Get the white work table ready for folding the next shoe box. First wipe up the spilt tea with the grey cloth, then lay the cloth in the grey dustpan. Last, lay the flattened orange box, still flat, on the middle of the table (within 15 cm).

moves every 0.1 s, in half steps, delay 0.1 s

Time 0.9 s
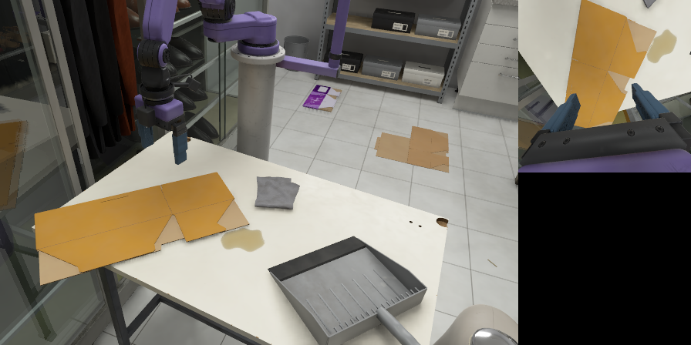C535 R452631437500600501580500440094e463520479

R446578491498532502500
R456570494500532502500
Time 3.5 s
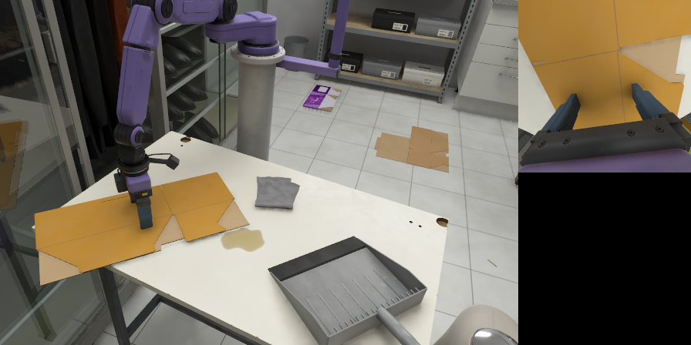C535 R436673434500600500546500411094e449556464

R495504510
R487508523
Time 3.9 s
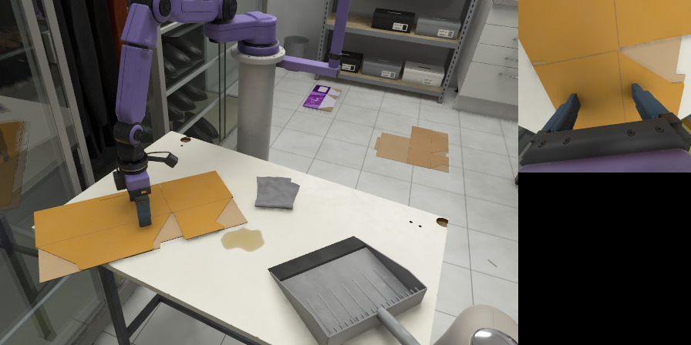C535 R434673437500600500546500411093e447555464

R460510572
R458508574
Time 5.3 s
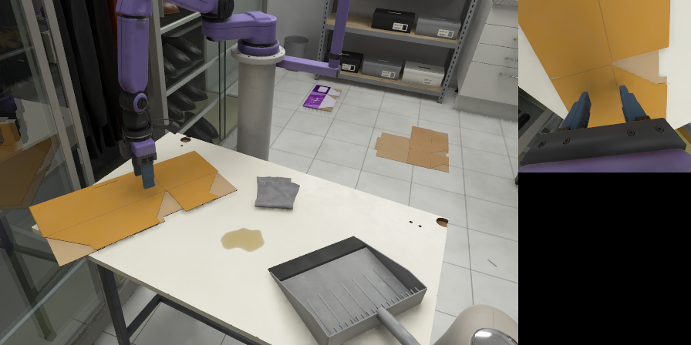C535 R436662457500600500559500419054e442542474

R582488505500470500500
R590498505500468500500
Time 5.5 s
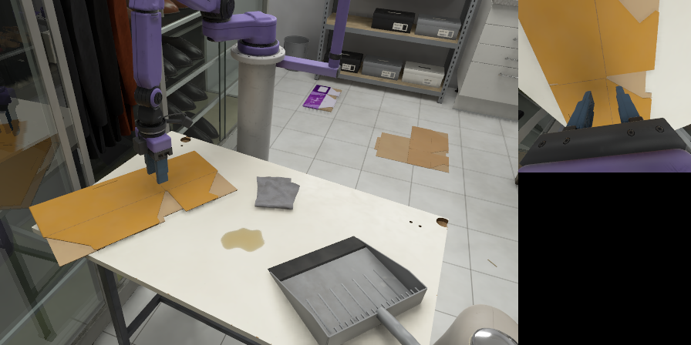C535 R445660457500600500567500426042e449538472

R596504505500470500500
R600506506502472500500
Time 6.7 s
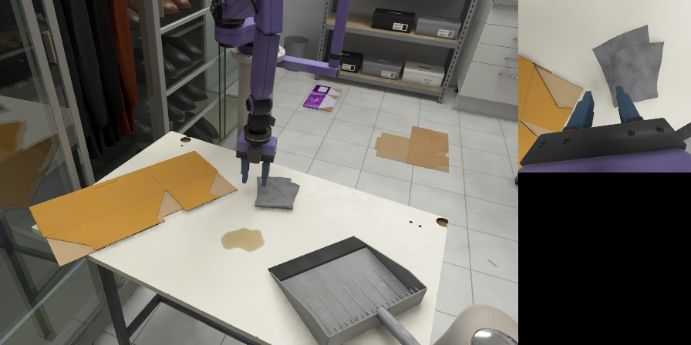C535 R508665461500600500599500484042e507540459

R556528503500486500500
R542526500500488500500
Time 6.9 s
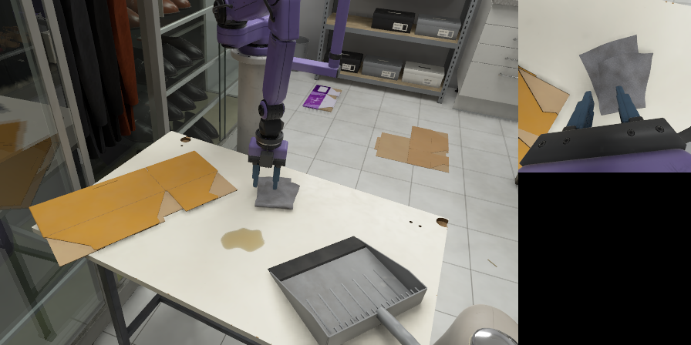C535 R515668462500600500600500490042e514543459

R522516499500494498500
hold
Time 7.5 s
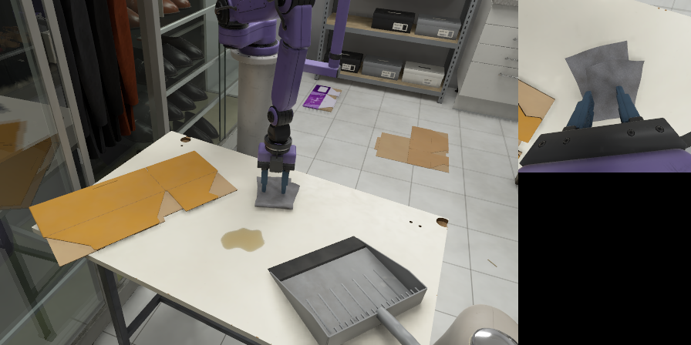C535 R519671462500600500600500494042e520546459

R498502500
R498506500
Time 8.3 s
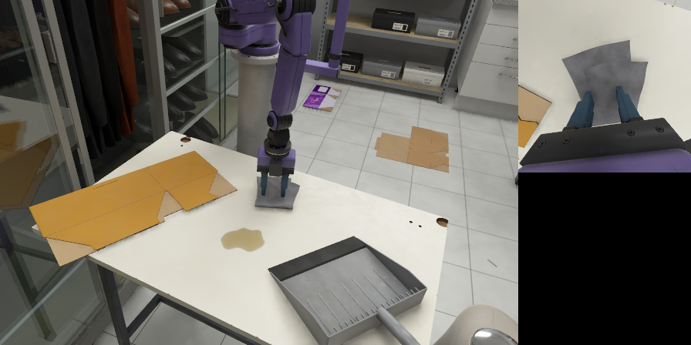C535 R519674462500600500600500494042e521549458

R500500500
hold
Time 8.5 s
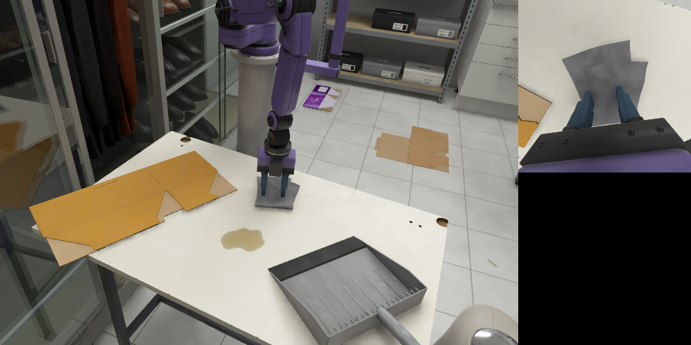C535 R519674462500600500600500494042e521549458

hold
hold
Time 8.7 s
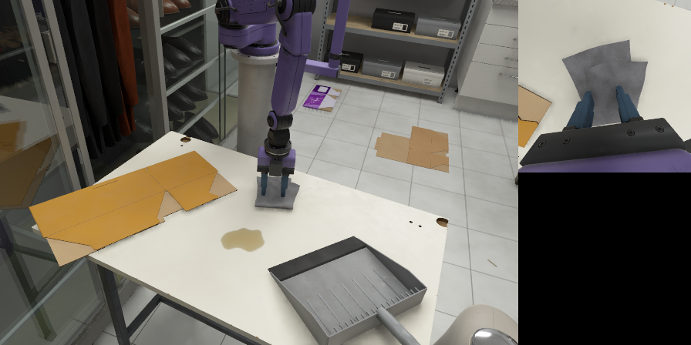C535 R519674462500600500600500494042e521549458

hold
hold
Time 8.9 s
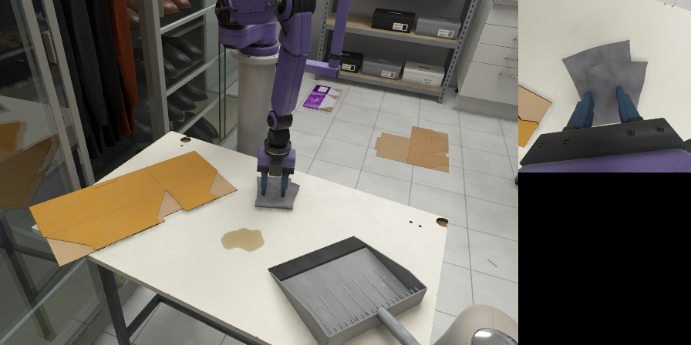C535 R519674462500600500600500494042e521549458

R493502486500496500500
R484504469500494500500
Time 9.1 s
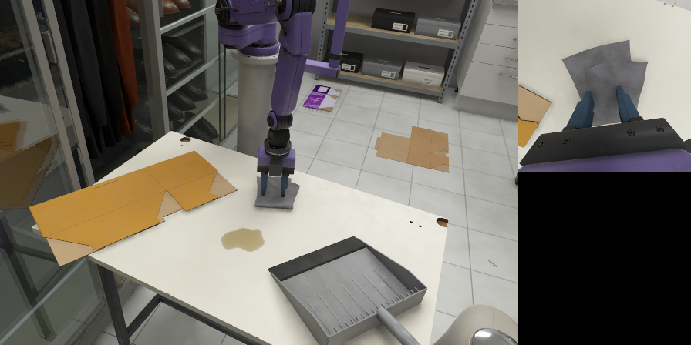C535 R519674462500600500600500495042e521549458

R475504448
R470504430
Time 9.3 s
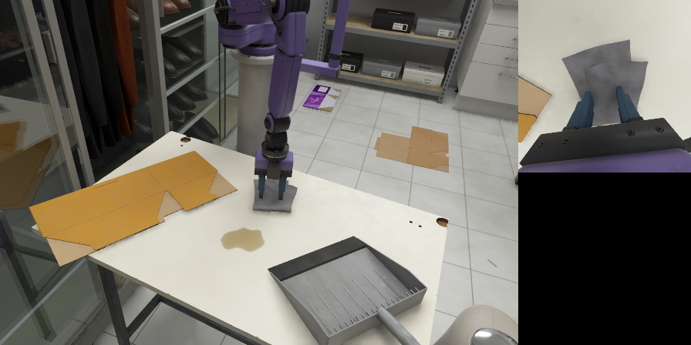C535 R516674457500600500600500497042e518549457

R468504422e454508471
R470504420e462510466
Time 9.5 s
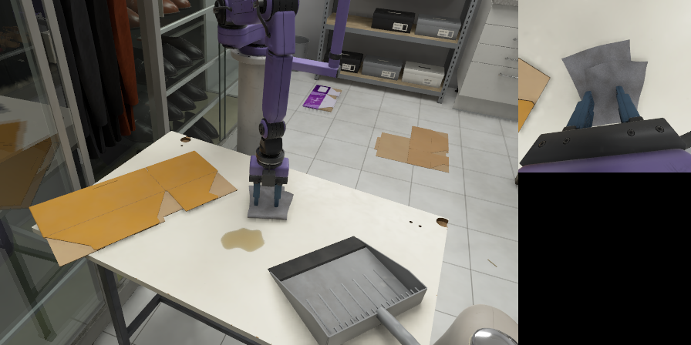C535 R512674447500600500600500497042e510549453

R477504419e470512470
R479504417
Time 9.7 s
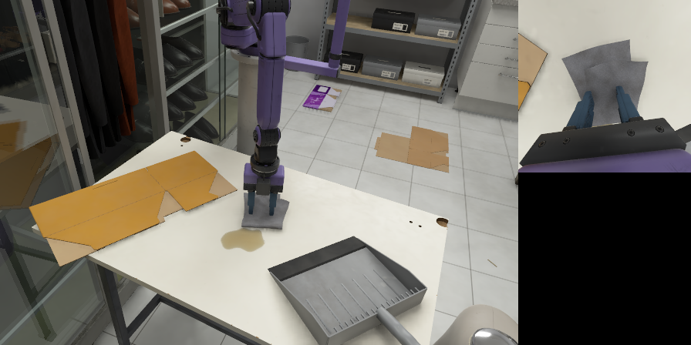C535 R510674440500600500600500497042e508550451

R481504417
R476504423
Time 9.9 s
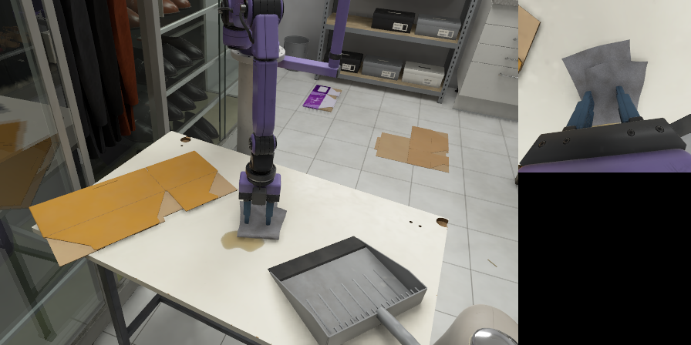C535 R508674431500600500600500497042e505551449

R457504441
R436504464
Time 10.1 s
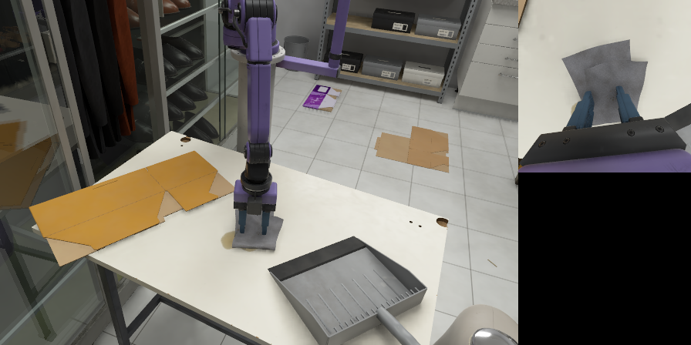C535 R505674424500600500600500497042e502553448

R426504496
R435504520
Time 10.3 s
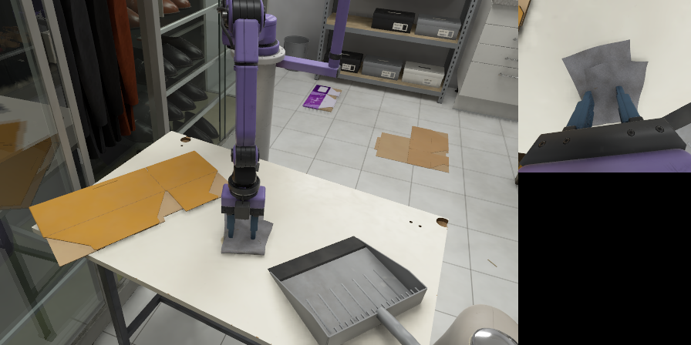C535 R495674421500600500600500497042e493555448

R486504531
R542504528
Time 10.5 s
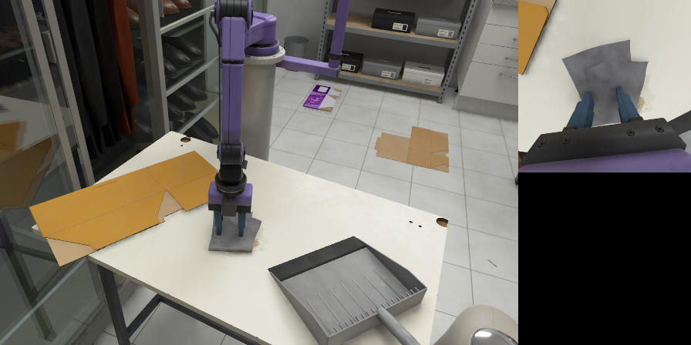C535 R491674423500600500600500497042e491554448

R572504508
R575504480
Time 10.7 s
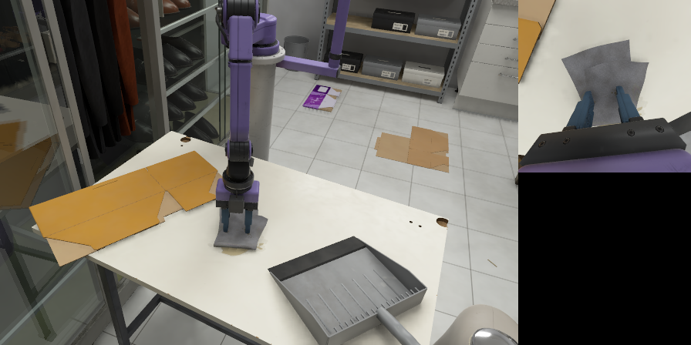C535 R498674426500600500600500497042e494553448

R549504455
R513504441
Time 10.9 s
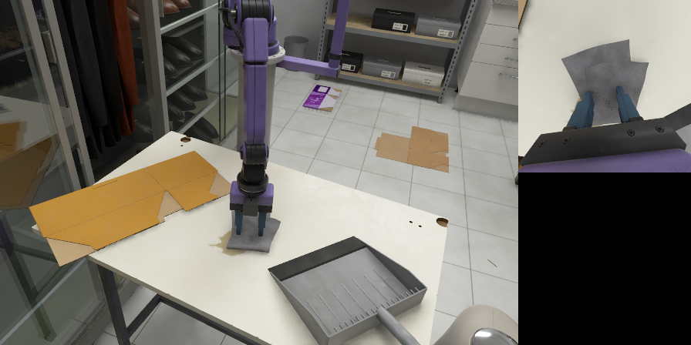C535 R505674422500600500600500497042e500554448

R471504446
R438504466
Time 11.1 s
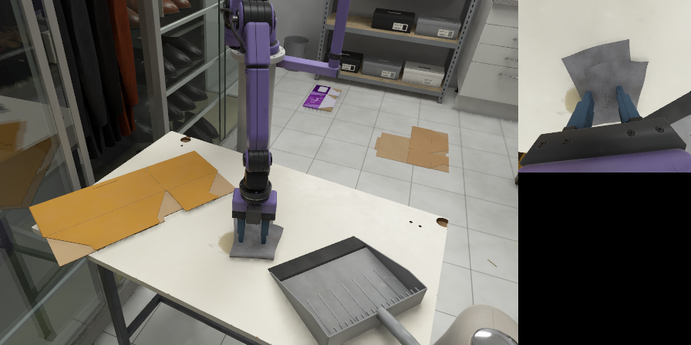C535 R505674416500600500600500497042e501556447

R418504489
R425504512
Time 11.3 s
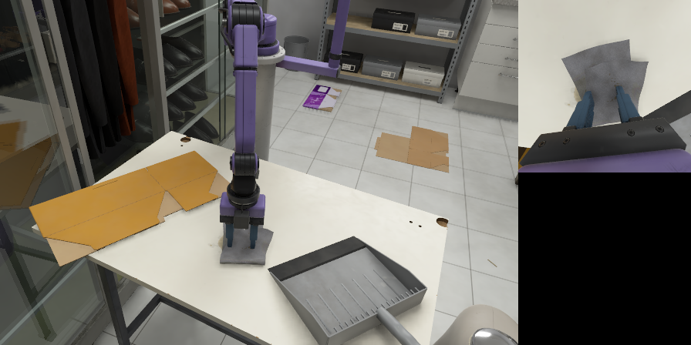C535 R495674413500600500600500497042e493558446

R464504532
R512504541
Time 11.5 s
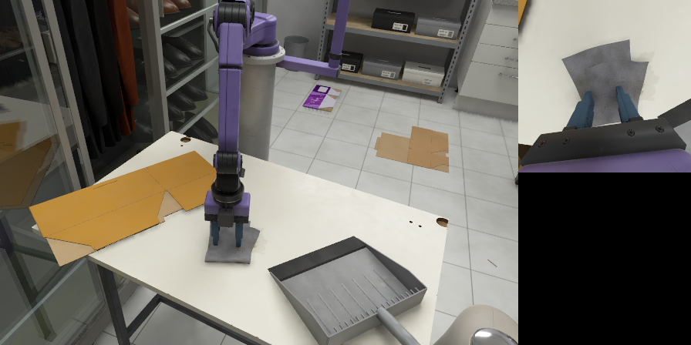C535 R490674416500600500600500497042e490556447

R553504527
R574504506
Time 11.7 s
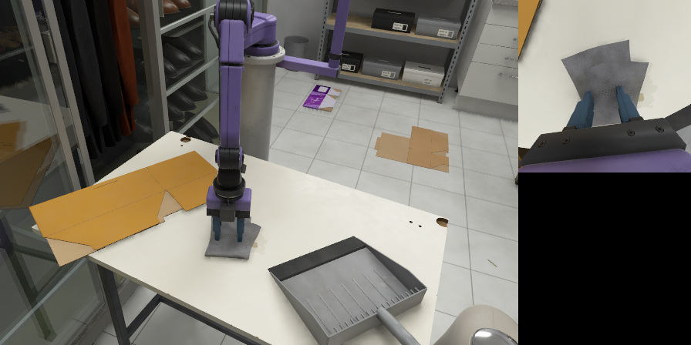C535 R493674419500600500600500497042e491556447

R579504480
R568504462
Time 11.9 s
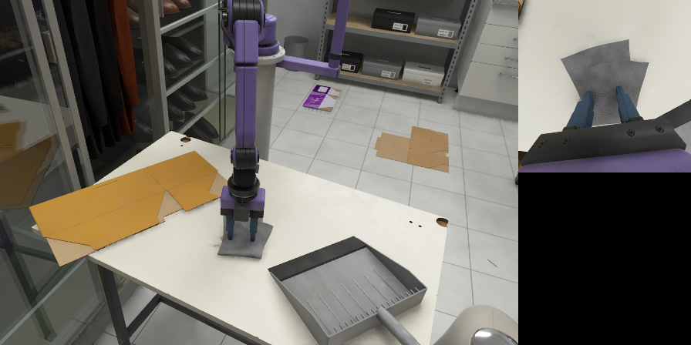C535 R501674419500600500600500497042e497555447

R527504449
R481504443
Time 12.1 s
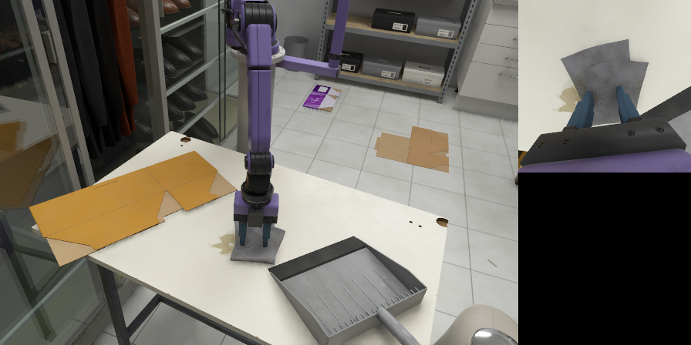C535 R507674414500600500600500497042e502557446

R446504457
R425504478
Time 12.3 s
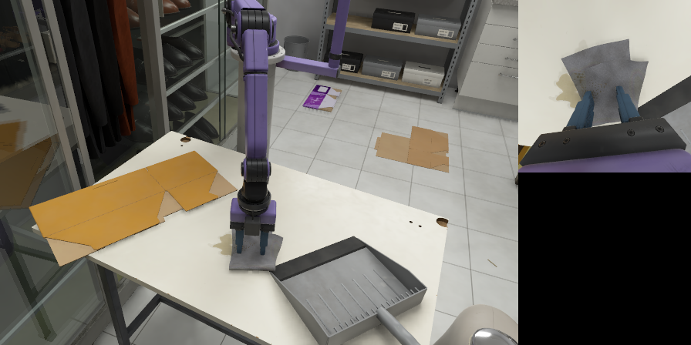C535 R504674408500600500600500497042e501560445

R416504499
R423504518
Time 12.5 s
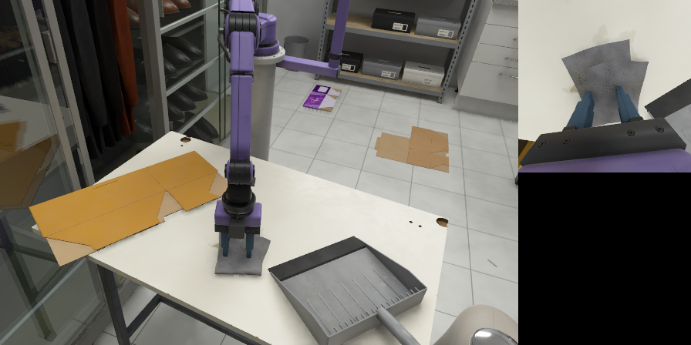C535 R495674406500600500600500497042e495562445

R458504538
R501504550
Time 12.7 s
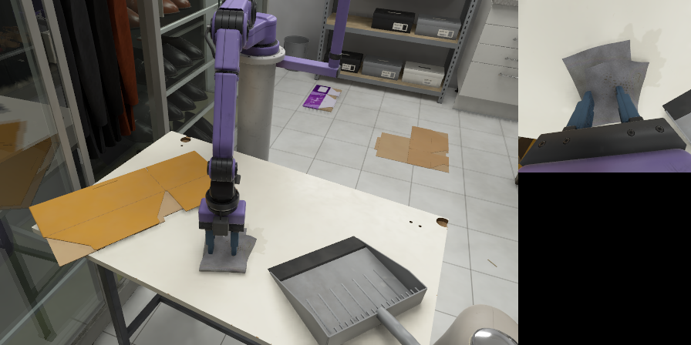C535 R487674408500600500600500497042e489561446

R544504539
R571504520
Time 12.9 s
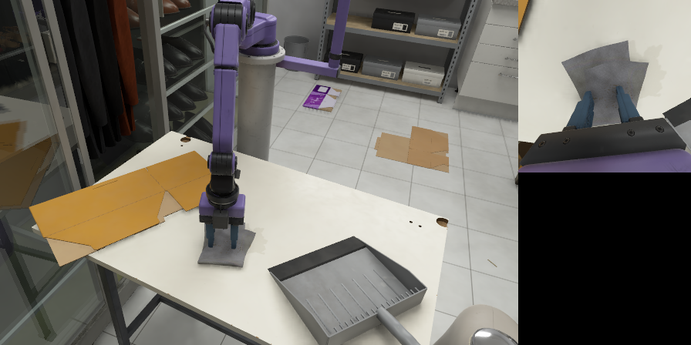C535 R489674414500600500600500497042e489558446

R586504499
R577504480
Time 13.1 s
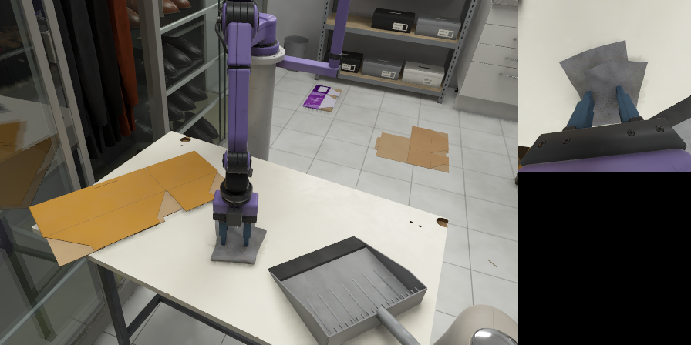C535 R500674414500600500600500497042e497557446

R540504462
R501504450
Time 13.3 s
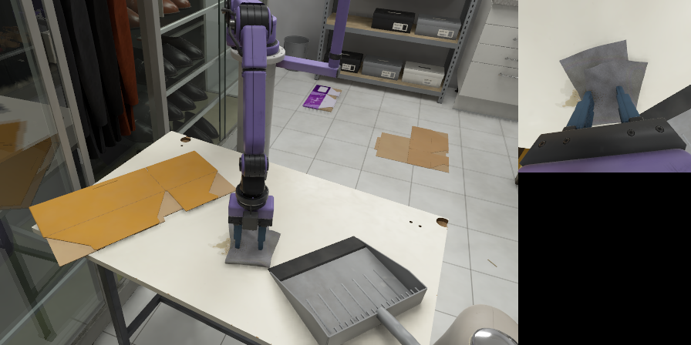C535 R505674412500600500600500497042e500558446

R465504446
R443504453
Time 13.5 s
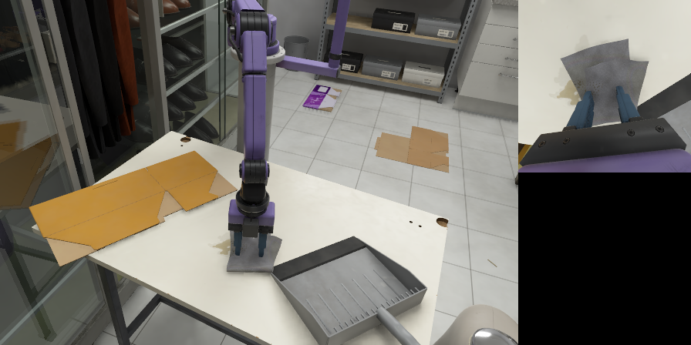C535 R503674406500600500600500497042e500561445

R425504476
R420504499
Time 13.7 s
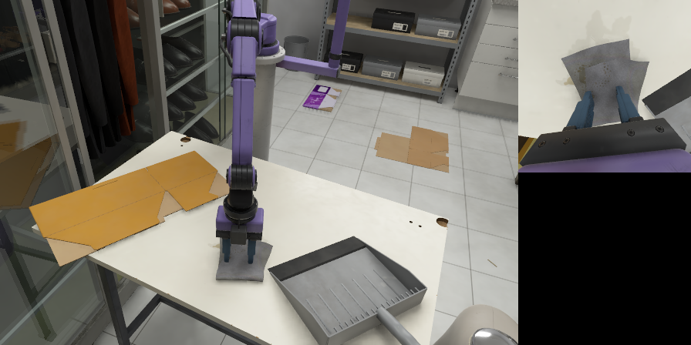C535 R496674401500600500600500497042e496564444

R430504528
R455504550
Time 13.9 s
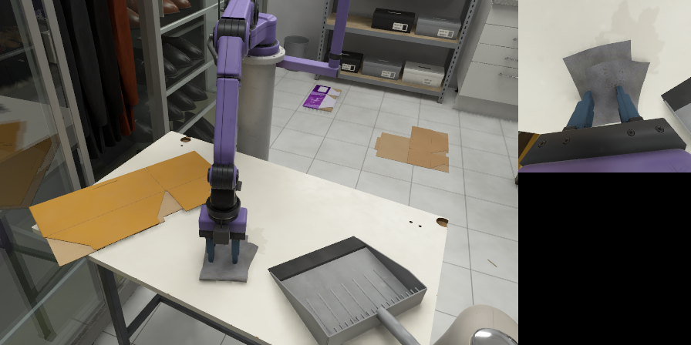C535 R488674402500600500600500497042e490565445

R505504550
R552504539
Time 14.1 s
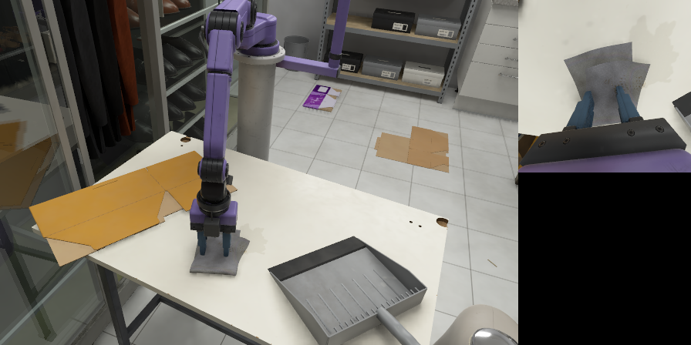C535 R484674408500600499600500497042e486562446

R579504521
R584504501
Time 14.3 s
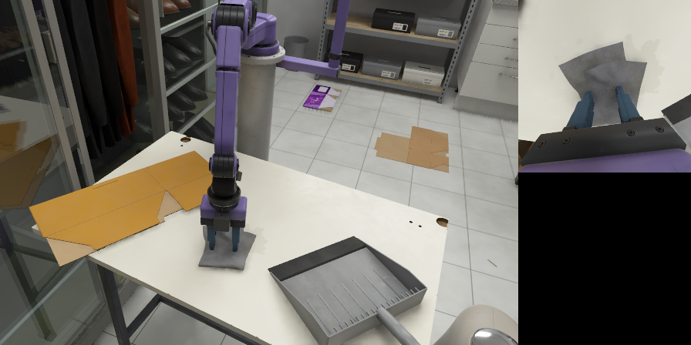C535 R491674411500600500600500497042e490559446

R571504482
R548504469
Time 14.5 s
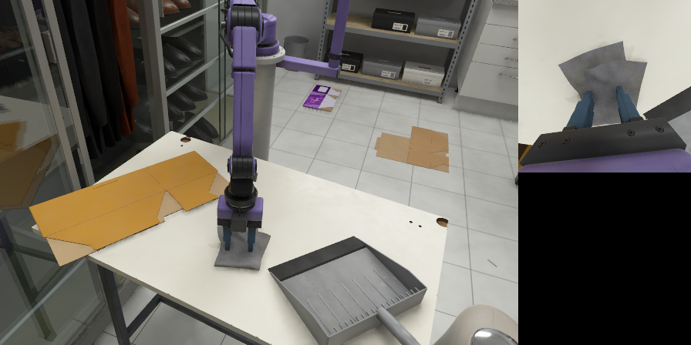C535 R500674410500600500600500497042e496559445

R505504452
R467504442
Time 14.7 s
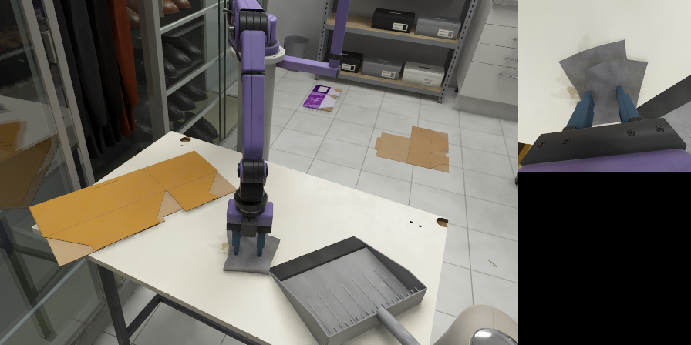C535 R503674406500600500600500497042e500560445

R443504449
R434504464
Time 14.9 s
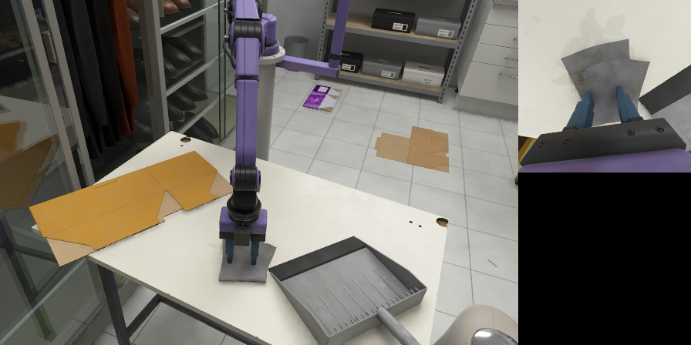C535 R499674400500600500600500497042e498565444

R424504490
R419504511
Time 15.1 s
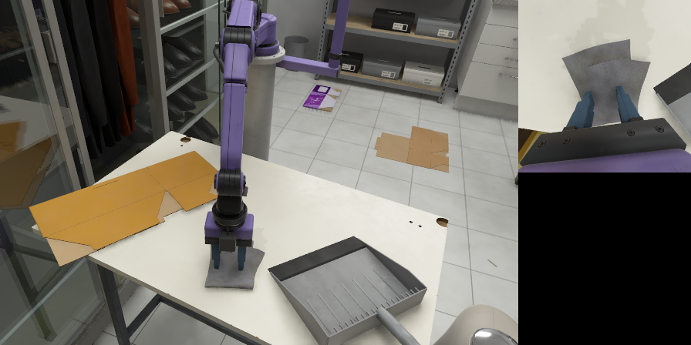C535 R491674397500600500600500497042e493568444

R416504527
R424504536
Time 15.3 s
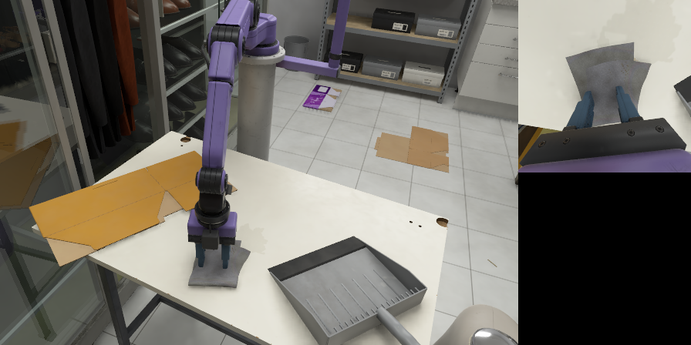C535 R482674398500600500600500497042e488568444

R440504537
R456504532
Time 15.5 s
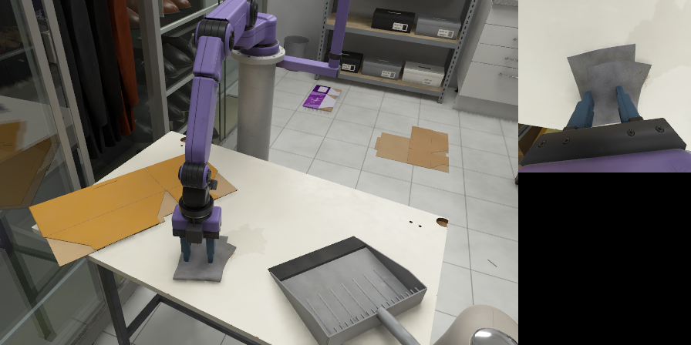C535 R473674403500600500600500497042e480565446

R477504519
R492504508
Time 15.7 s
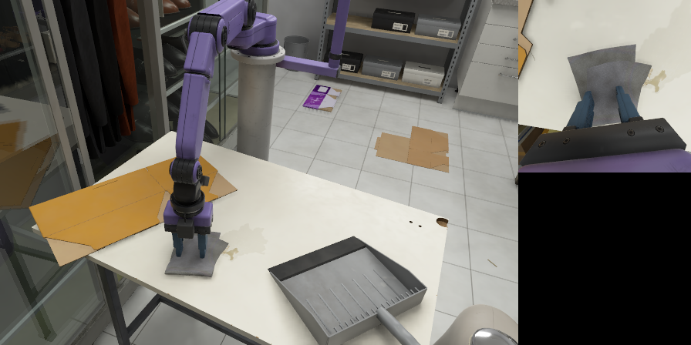C535 R471674405500600500600500497042e478564447

R498504504
hold
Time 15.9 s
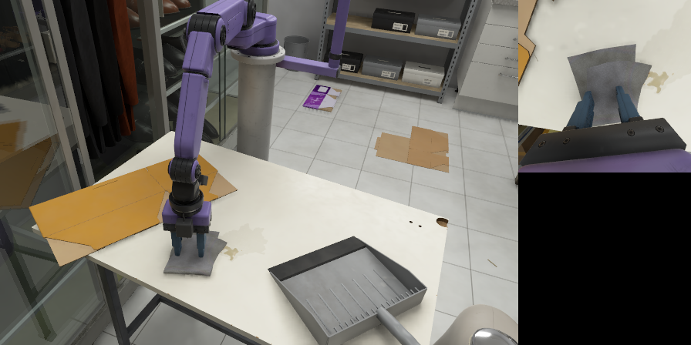C535 R471674405500600500600500497042e477564447

R500504506
R509504517
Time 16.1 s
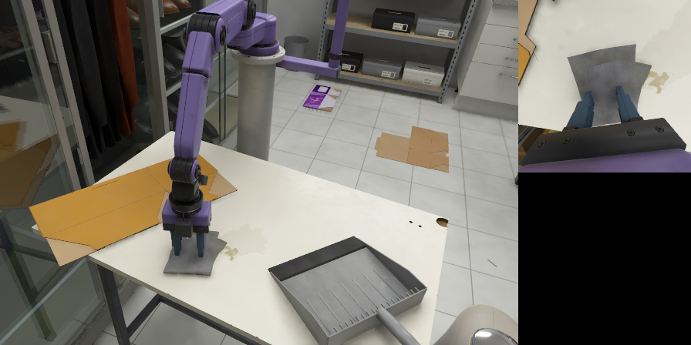C535 R471674405500600500600500497042e477564447

R522506529
R546506541e524480503
